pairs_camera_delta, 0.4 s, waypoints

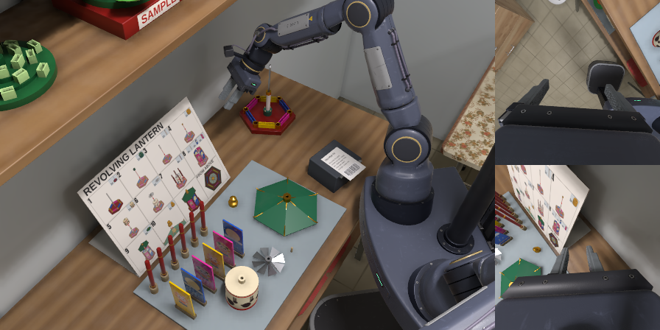R -62 -187 1506, -55 69 47, -37 -71 60, 34. L 188 411 815, -1 65 76, -15 -75 64, 110. Base. Camera 1257, 1 -65 -76

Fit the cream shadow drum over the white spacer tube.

R: position x=-30 y=+107 z=-98 rotation rx=-0.8 ry=-1.8 rz=+1.7 | L: rotation rx=+0.0 ry=-0.1 rz=+0.0 | base forward=+0 left=+0 turn_left=+0.0
